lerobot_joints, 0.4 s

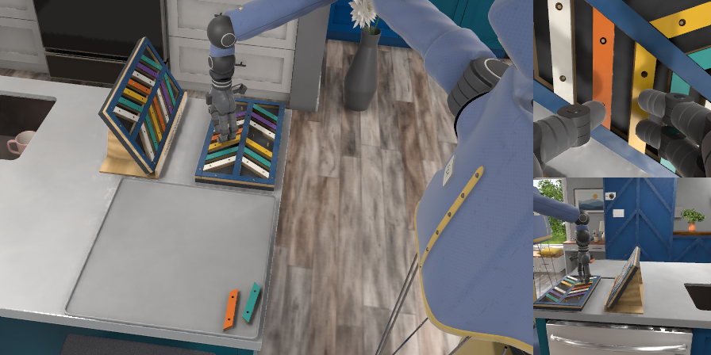R joints 104 64 -122 95 -70 4 -4, 717 -573 987, -1 0 -100, -56 83 1, 27, tips 0 -26 177, 15 23 178, -15 24 178. Torso joints 843. Base. Camera 483 885 2149, 4 -74 -67, -99 -11 6
{"j1.pos": 103.8, "j2.pos": 63.6, "j3.pos": -122.3, "j4.pos": 95.3, "j5.pos": -69.9, "j6.pos": 4.3, "j7.pos": -3.7, "grip.pos": 18, "thumb_x.pos": 0.0, "thumb_y.pos": -26.2, "thumb_z.pos": 176.9, "index_x.pos": 15.2, "index_y.pos": 23.4, "index_z.pos": 177.9, "middle_x.pos": -15.2, "middle_y.pos": 24.0, "middle_z.pos": 178.2, "t1.pos": 842.9, "forward.pos": 0.0, "left.pos": 0.0, "turn_left.pos": 0.0}

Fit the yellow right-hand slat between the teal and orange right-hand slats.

{"j1.pos": 102.3, "j2.pos": 63.4, "j3.pos": -122.3, "j4.pos": 94.5, "j5.pos": -68.8, "j6.pos": 3.7, "j7.pos": -4.1, "grip.pos": 17, "thumb_x.pos": 0.0, "thumb_y.pos": -25.5, "thumb_z.pos": 176.8, "index_x.pos": 15.2, "index_y.pos": 23.2, "index_z.pos": 177.3, "middle_x.pos": -15.2, "middle_y.pos": 23.8, "middle_z.pos": 177.6, "t1.pos": 843.0, "forward.pos": 0.0, "left.pos": 0.0, "turn_left.pos": 0.0}
